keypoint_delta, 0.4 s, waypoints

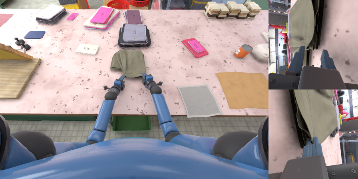R 80 727 553, -30 37 88, -1 -93 38, 3. L -92 730 512, 28 37 89, -10 93 -36, 40. Base. Head 0 60. Camera 780, 0 87 50, 100 0 0

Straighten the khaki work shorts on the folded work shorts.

R500500500500496502500504498 L513498547502500499503500499 B500500500 E499500
